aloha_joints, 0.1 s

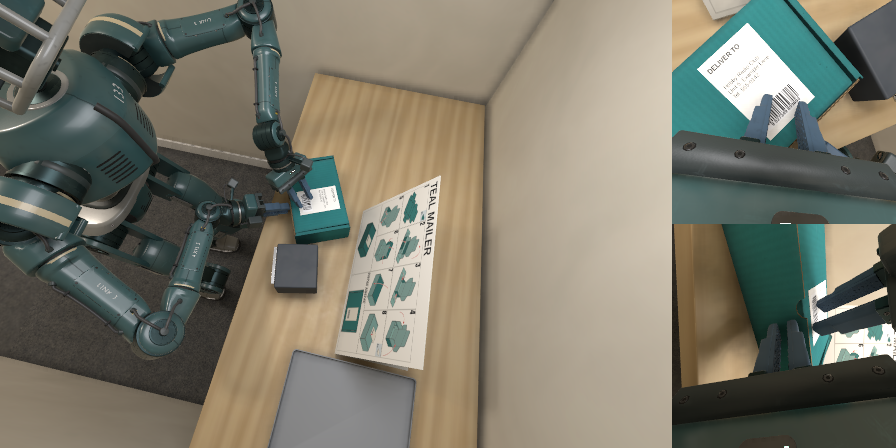R joints 61 30 -102 121 -15 -66 -1, 440 21 838, 81 45 -38, 33 19 92, 10. L joints 99 31 -112 110 65 -51 55, 495 43 874, 42 -28 -86, -57 -82 -1, 28. Torso joints 338. Base. Camera 622 -357 1655, -3 40 -92, 98 17 4
[1.729, 0.543, -1.953, 1.911, 1.143, -0.893, 0.961, 0.26, 1.057, 0.526, -1.784, 2.113, -0.264, -1.151, -0.012, 0.09, 0.338, 0.000, 0.000, 0.000]

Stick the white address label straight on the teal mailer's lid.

[1.725, 0.563, -1.958, 1.897, 1.161, -0.882, 0.925, 0.26, 1.060, 0.499, -1.774, 2.080, -0.249, -1.141, -0.016, 0.09, 0.337, 0.000, 0.000, 0.000]
